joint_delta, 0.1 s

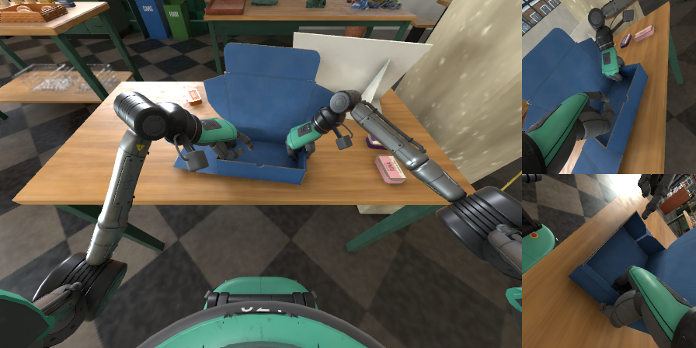R joints 54 36 -46 91 74 -81 -52, 520 -126 822, 8 -16 -98, 3 99 -16, 1, tips 17 32 123, 17 50 122, 6 46 63, -10 44 57, -22 42 51. L joints 26 21 -18 131 -141 94 172, 439 82 920, 11 -1 -99, -66 74 -8, 0, tips 33 -77 97, 29 -110 121, 5 -40 66, -10 -38 60, -22 -37 58. Torso joints 223. Base. Head 0 46. Camera 143 0 1263, 58 0 -81, 0 -100 0

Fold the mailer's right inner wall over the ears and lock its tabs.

R498501501499501503498499t506540477i504481490m500499500r500500499l501501500 L517482465488484495501500t500498498i500500500m500500498r500500499l500499497 B500500500
